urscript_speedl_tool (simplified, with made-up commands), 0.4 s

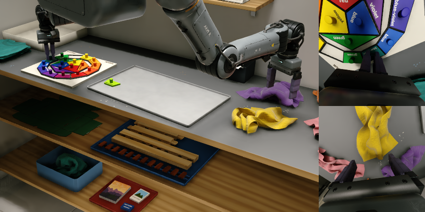R 434 644 1376, 0 100 0, -54 0 84, 94. L -484 733 1879, 1 100 0, -95 1 -32, 13. Base. Camera 768, 1 46 89, 100 -2 0

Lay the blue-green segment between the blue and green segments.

right: speedl(in_tool([0.000, 0.000, 0.000, 0.00, 0.00, 0.00]), a=5)
right: rq_move(0)
left: speedl(in_tool([0.000, 0.000, 0.000, 0.00, 0.00, 0.00]), a=5)
left: rq_move(127)
set_base([0.000, 0.000, 0.000])
